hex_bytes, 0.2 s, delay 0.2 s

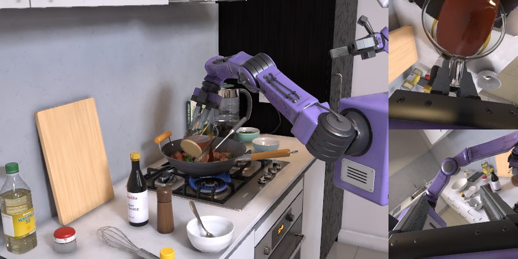R 489 155 1509, -85 9 -52, -47 33 82, 94. L 3 416 1576, -36 91 -21, 86 23 -46, 17. Camera 700, 0 27 96, 100 2 0

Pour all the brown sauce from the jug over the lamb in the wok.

80080080080080080000082E7DA80285D77B897FFF
